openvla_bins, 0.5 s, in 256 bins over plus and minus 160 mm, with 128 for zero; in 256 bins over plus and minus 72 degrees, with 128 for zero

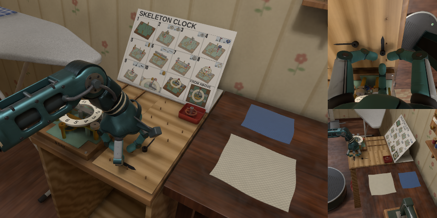R -107 115 624, -9 81 58, -86 23 -45, 25, tips 0 -21 137, 18 10 136, -18 10 136. Base. Camera 1263, 9 -81 -58

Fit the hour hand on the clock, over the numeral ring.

125 145 140 128 127 127 44 128 128 128 128 128 128 128 128 128 128 128 128
